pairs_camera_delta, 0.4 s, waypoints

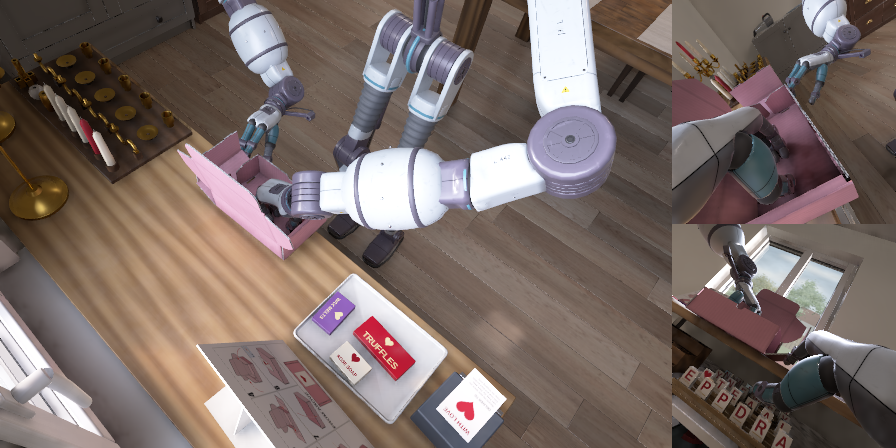R -237 -178 1290, -38 92 8, -21 0 -98, 43, tips 61 39 150, 30 125 155, 9 79 154. L -131 -12 1123, -4 54 84, 78 55 -31, 28, tips 22 -33 152, 29 -81 153, 6 -83 153. Camera 1720, 6 -55 -83

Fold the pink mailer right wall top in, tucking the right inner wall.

R: position x=+6 y=+0 z=-17 rotation rx=+0.1 ry=+2.4 rz=-0.9 grip=+5 thumb thumb_x=+0 thumb_y=-1 thumb_z=+0 index index_x=+0 index_y=+12 index_z=-4 middle middle_x=+0 middle_y=+0 middle_z=+0 | L: position x=+4 y=+10 z=+19 rotation rx=+0.2 ry=+0.5 rz=+0.2 grip=+7 thumb thumb_x=+0 thumb_y=+3 thumb_z=+1 index index_x=+0 index_y=-5 index_z=+1 middle middle_x=+0 middle_y=-3 middle_z=+2
